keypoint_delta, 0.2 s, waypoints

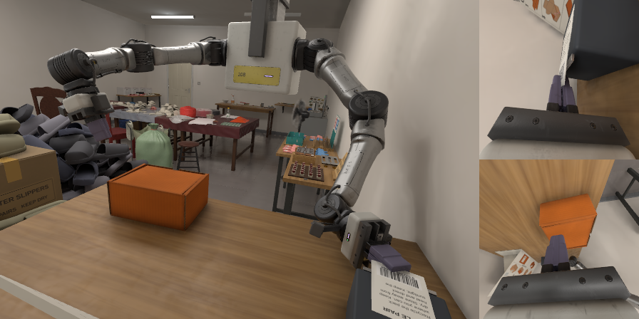R -345 156 620, 38 92 -7, 23 -2 97, 0. L 286 274 337, 22 -1 -97, 0 100 -1, 0. Base. Camera 351, 2 30 95, 100 -8 0

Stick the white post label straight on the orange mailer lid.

R484498500505496491507496500 L500482517500504499500495499 B500500500
